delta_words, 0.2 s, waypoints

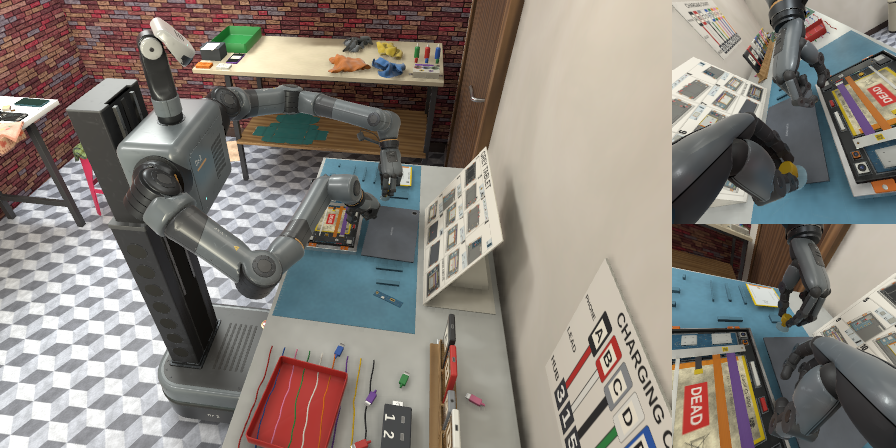R 62 888 1055, -15 98 13, 81 5 58, 13, tips 18 26 108, 26 67 109, 6 44 75, -13 40 67. L 153 871 1180, -3 100 -3, -18 2 98, 14, tips 17 -29 124, 25 -60 126, 6 -59 125, -14 -43 56. Base. Camera 950, -1 65 76, 100 1 0

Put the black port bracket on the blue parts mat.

R left 13 up 1 near 9 tipnear 2 ccw 8 tipright 1 open 1t500501500i501500500m500500500r500500500 L right 0 close 14t505466486i498523490m500515493r500500500 B500500500
